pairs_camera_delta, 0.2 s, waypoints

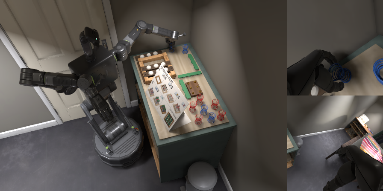R -218 95 1400, 8 61 79, 66 56 -50, 96, tips 15 -12 123, 21 106 124, 4 106 125, -13 107 122, -28 104 102. L 265 -472 2275, 8 61 79, 23 76 -61, 61, tips 15 -9 125, 23 -85 125, 6 -85 125, -10 -40 66, -22 -39 60. Base. Camera 1607, -8 -61 -79

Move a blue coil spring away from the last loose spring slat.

R: position x=+0 y=+0 z=+0 | L: position x=+0 y=+0 z=+0 grip=-2 thumb thumb_x=+0 thumb_y=-3 thumb_z=+0 index index_x=+0 index_y=+3 index_z=+0 middle middle_x=+0 middle_y=+3 middle_z=+0 ring ring_x=+0 ring_y=+0 ring_z=+0 little little_x=+1 little_y=+0 little_z=+0 | base forward=+0 left=+0 turn_left=+0.0
